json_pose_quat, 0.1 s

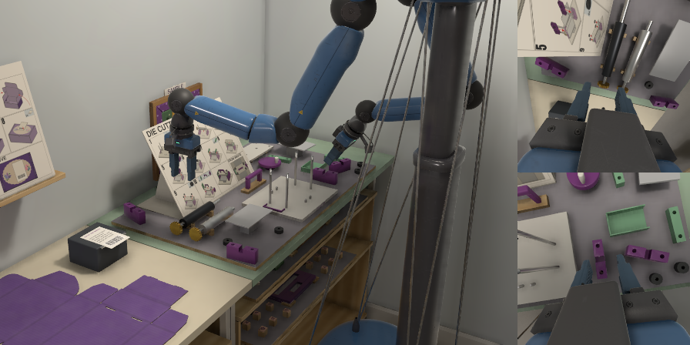R 303 -203 102, 52 -3 -85, -1 -100 4, 46. L 527 345 189, 3 -3 -100, -100 -7 -3, 46. Base. Camera -625 1845 1001, 47 -79 -39, -86 -52 1
{"right": {"position": [0.303, -0.203, 0.102], "rotation": [0.018, 0.962, 0.002, 0.273], "gripper": 0.046}, "left": {"position": [0.527, 0.345, 0.189], "rotation": [0.001, 0.732, -0.681, 0.022], "gripper": 0.046}, "base": [0.000, 0.000, 0.000]}

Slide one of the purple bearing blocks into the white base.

{"right": {"position": [0.299, -0.190, 0.098], "rotation": [0.007, 0.956, -0.010, 0.294]}, "left": {"position": [0.523, 0.344, 0.194], "rotation": [0.000, 0.708, -0.706, 0.000]}}
